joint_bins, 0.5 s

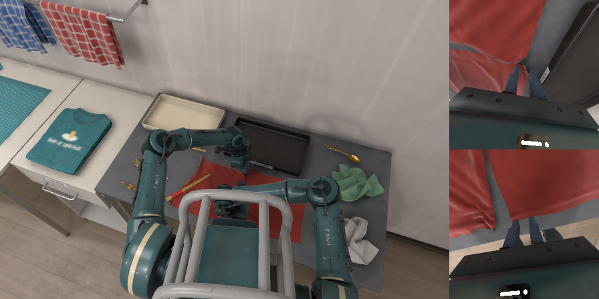R joints 91 -10 -112 93 -92 80 99, 324 77 55, 7 -19 -98, 7 -98 20, 20. L joints 97 23 -126 73 119 -52 127, 548 119 52, 1 -23 -97, 100 0 1, 21. Torso joints 447. Base. Camera -58 -36 1122, 52 21 -83, 33 -94 -3

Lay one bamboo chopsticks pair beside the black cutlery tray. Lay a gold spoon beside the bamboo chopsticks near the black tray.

139 168 140 163 130 116 91 52 145 136 129 160 98 108 99 57 129 128 128 128
